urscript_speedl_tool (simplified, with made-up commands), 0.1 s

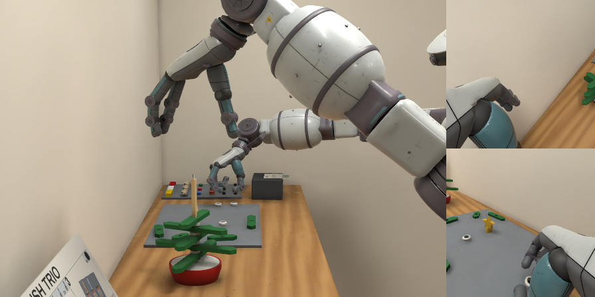R 9 528 2231, 7 92 -39, -93 -9 -37, 19, tips 24 31 133, 25 85 136, 8 54 93. L -50 162 1202, 0 100 0, 92 0 -39, 119, tips 21 14 152, 30 -130 154, 6 -130 154. Base. Camera 585, 0 17 99, 100 1 0

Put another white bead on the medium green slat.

right: speedl(in_tool([-0.087, -0.077, 0.016, -0.05, -0.01, 0.00]), a=5)
right: rq_move(214)
right: set_thumb([0.000, 0.000, 0.000])
right: set_index([0.000, 0.000, 0.000])
right: set_middle([0.000, 0.000, 0.000])
left: speedl(in_tool([0.000, 0.000, 0.000, 0.00, 0.00, 0.00]), a=5)
left: rq_move(0)
left: set_thumb([0.000, 0.000, 0.000])
left: set_index([0.000, 0.000, 0.000])
left: set_middle([0.000, 0.000, 0.000])
set_base([0.000, 0.000, 0.00])
